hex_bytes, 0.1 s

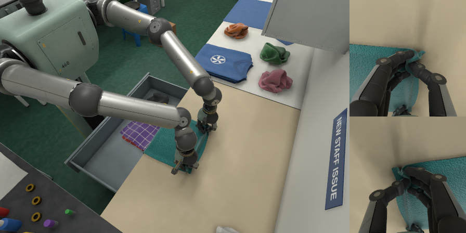R 20 793 310, 3 100 1, -87 2 50, 1, tips 0 -4 141, 23 4 143, 0 14 146, -23 4 144. L 118 789 493, -2 100 -1, 87 1 -49, 2, tips 0 10 145, 23 3 145, 0 -10 148, -23 1 144. Base. Camera 1592, -4 81 59, 100 4 0

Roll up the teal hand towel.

7F78037E28108007FEFFF8008008008008008008008008008008008007FE7FC7E97EA801801FFF800800800800800800800800800800800800800800800
